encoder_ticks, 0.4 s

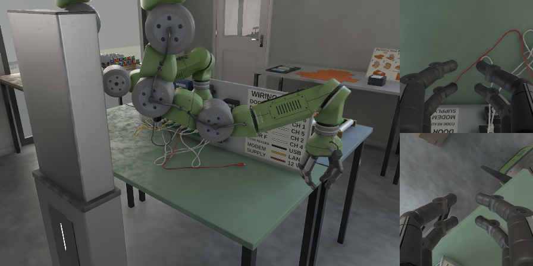R joints 48 -17 70 55 53 -139 -131, 353 -504 185, 0 0 -100, -72 70 0, 24, tips 19 -20 147, 18 20 147, -18 20 147, -18 -20 147. L joints -34 -29 91 44 51 -137 -6, 405 -16 219, 0 1 -100, 2 100 1, 24, tips 19 20 147, 18 -20 146, -18 -20 147, -18 20 147. Torso joints 821. Base. Camera -490 -784 665, 70 61 -37, 65 -76 0
2600,1855,2848,2676,2654,469,556,24,19,-20,147,18,20,147,-18,20,147,-18,-20,147,1666,1722,3089,2553,2633,488,1978,24,19,20,147,18,-20,146,-18,-20,147,-18,20,147,821,0,0,2048

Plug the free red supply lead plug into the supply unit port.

2600,1853,2849,2677,2655,468,556,24,19,-19,146,18,21,147,-18,21,146,-18,-21,146,1606,1778,3066,2507,2620,515,2021,25,19,20,147,18,-20,146,-18,-21,147,-18,20,147,821,0,0,2048
